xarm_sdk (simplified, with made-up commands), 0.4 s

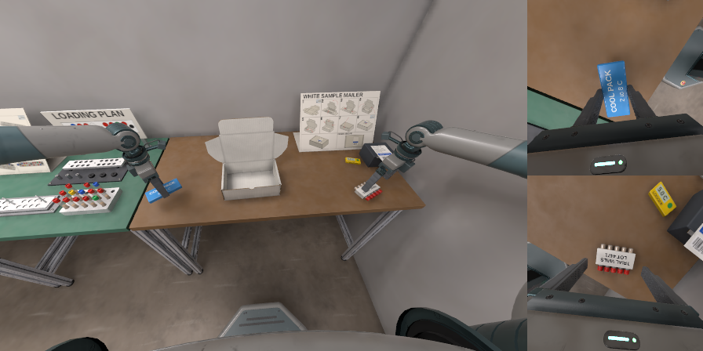R 581 -516 75, 9 4 -99, 43 -90 0, 128. L 604 375 77, 2 -3 -100, -82 -57 0, 57. Base. Head -4 47. Camera 135 -6 645, 67 -5 -74, -7 -100 0
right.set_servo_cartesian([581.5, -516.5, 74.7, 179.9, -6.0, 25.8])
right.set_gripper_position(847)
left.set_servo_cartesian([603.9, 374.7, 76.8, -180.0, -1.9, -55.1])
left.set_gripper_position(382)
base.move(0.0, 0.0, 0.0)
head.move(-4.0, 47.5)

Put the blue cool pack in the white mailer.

right.set_servo_cartesian([581.3, -516.4, 75.0, 180.0, -6.0, 25.7])
left.set_servo_cartesian([618.9, 295.4, 136.7, -180.2, -1.7, -32.9])
left.set_gripper_position(329)
